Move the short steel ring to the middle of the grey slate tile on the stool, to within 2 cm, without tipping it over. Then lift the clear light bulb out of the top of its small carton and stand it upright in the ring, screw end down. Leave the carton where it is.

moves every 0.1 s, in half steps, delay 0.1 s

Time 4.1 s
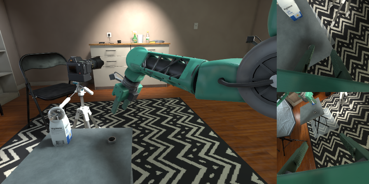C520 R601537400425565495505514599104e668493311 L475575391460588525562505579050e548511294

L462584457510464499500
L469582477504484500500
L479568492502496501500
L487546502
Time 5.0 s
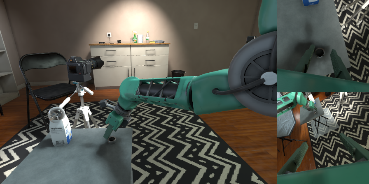C520 R601537400425565495505514599104e668493311 L466597383456587522544500590050e546511296

L499512495
L498526492
L499534490
L499528497500498500476
L500520500
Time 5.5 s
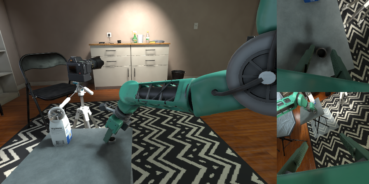C520 R601537400425565495505514599104e668493311 L466601382456587521544500590050e545511297

L501510503
hold
hold
hold
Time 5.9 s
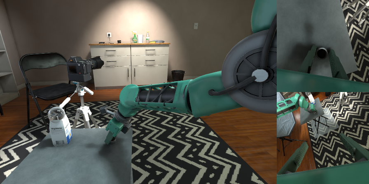C520 R601537400425565495505514599104e668493311 L466604382456587521543500590035e544510298

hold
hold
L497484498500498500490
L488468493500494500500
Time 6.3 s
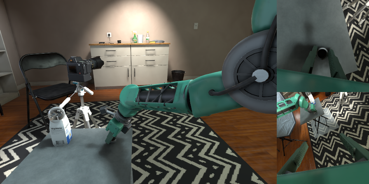C520 R601537400425565495505514599104e668493311 L466604382456587521543500590034e544510298

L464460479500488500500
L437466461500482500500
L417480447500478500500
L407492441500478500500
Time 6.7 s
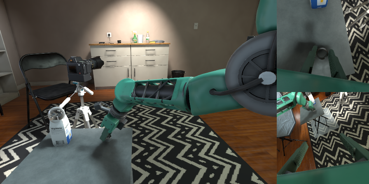C520 R601537400425565495505514599104e668493311 L460597378454587518536500593035e544511297

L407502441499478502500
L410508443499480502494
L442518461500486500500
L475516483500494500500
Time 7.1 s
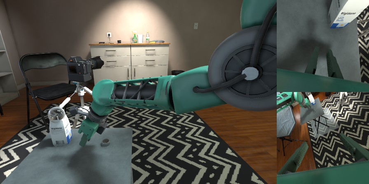C520 R601537400425565495505514599104e668493311 L441597366452587511522500598024e538509300

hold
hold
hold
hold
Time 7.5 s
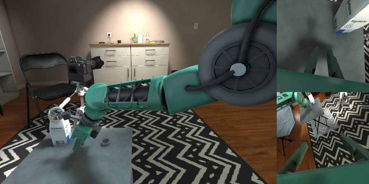C520 R601537400425565495505514599104e668493311 L438599364452587510519500598025e536509301

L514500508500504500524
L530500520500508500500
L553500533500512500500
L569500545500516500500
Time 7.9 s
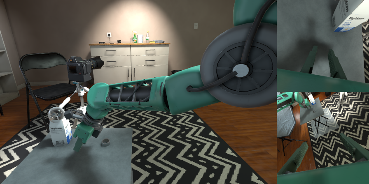C520 R601537400425565495505514599104e668493311 L441599366452587511522500598038e537509300

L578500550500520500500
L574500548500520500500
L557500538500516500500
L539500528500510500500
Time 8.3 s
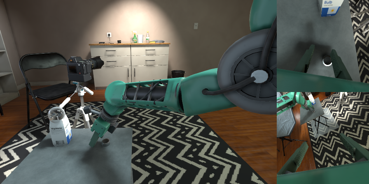C520 R601537400425565495505514599104e668493311 L455599375454587516534500594049e543510298

L520500514
hold
hold
hold
